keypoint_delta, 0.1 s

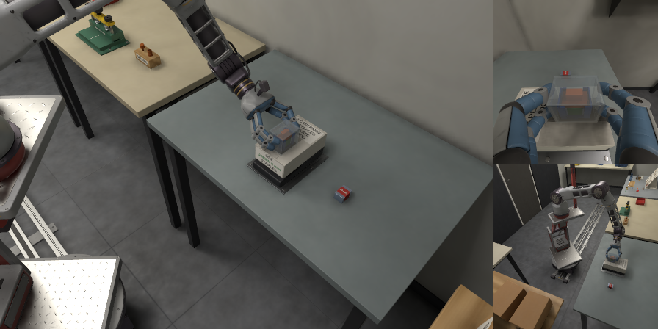R 99 704 728, 62 44 -64, -72 0 -69, 59, tips 18 -37 146, 18 38 146, -18 38 146, -18 -37 146. Base. Camera 829, 0 75 66, 100 0 0

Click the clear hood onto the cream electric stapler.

R500499499490503493510503511t500505499i500492499m500492499r500508499 B500500500
